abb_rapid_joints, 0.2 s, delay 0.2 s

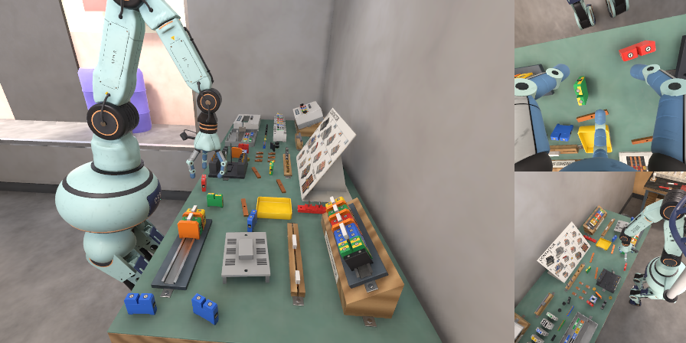R joints 5 6 139 -2 34 -43, 259 -31 930, -12 -3 -99, 75 65 -11, 89, tips 0 -53 147, 46 26 147, -45 26 146. Torso joints 272. Base. Camera 369 -856 1328, 8 90 -44, 100 -8 1
MoveAbsJ [4.6,6.0,139.1,-2.5,33.7,-43.4], vmax, fine, tool0;
g_MoveTo 89.4;
Set_thumb [0.0,-53.2,146.7];
Set_index [45.6,26.2,146.8];
Set_middle [-45.3,26.2,146.5];
Set_torso [271.9];
Set_base [0.0,0.0,0.0];

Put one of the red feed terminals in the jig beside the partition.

MoveAbsJ [-6.6,9.3,136.9,0.0,35.5,-54.4], vmax, fine, tool0;
g_MoveTo 90.0;
Set_thumb [0.0,-53.3,146.8];
Set_index [45.5,26.1,146.9];
Set_middle [-45.5,26.5,146.5];
